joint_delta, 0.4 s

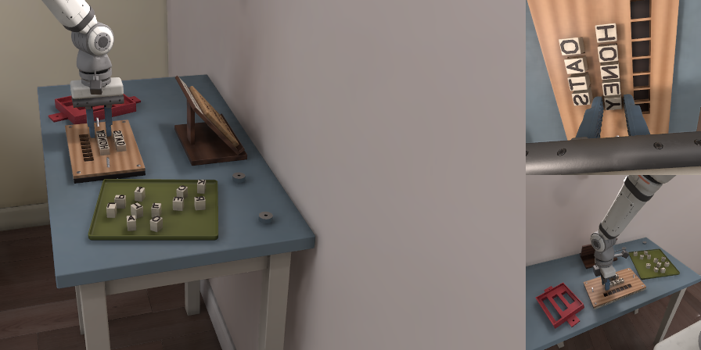R joints -29 27 118 0 34 118, 462 219 896, 0 0 -100, -100 -1 0, 26. Torso joints 496. Base. Camera 368 -1226 1596, 28 82 -49, 95 -30 5

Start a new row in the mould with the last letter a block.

R506472498500530484500
